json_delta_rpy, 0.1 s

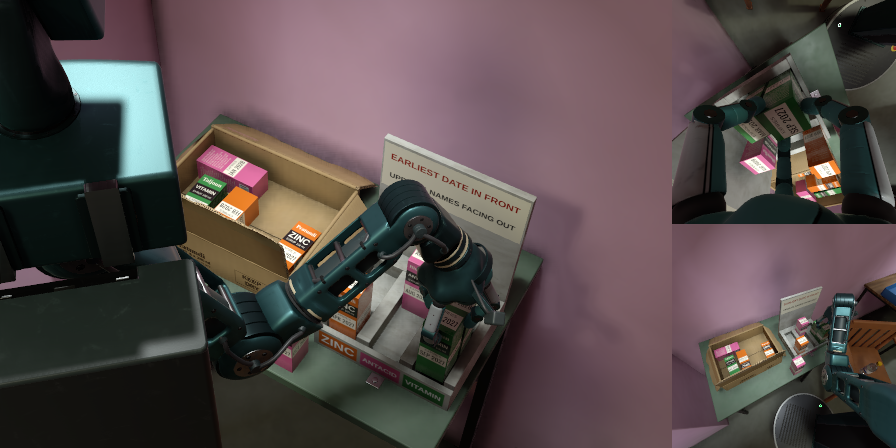R 148 -444 948, 1 -1 -100, 24 97 -1, 49, tips 0 -34 152, 27 15 152, -30 17 152. Camera -525 -99 2002, 63 -17 -76, -22 -97 3

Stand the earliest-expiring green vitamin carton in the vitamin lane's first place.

{"arm": {"position": {"x": -1.1, "y": 0.3, "z": -3.9}, "grip": 0.24}}
